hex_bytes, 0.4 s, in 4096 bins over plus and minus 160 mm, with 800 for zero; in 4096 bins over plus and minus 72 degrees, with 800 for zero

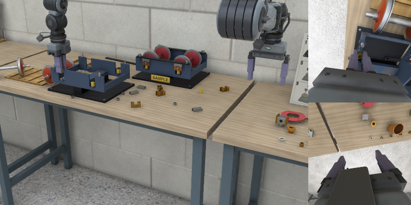R 363 428 1211, 0 100 0, 88 0 -48, 94. L -407 532 1635, 0 100 0, 47 0 88, 15. Base. Camera 638, 0 39 92, 100 0 0

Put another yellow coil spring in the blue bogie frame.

8008008008008008000007FF801972800800800E0B800800800
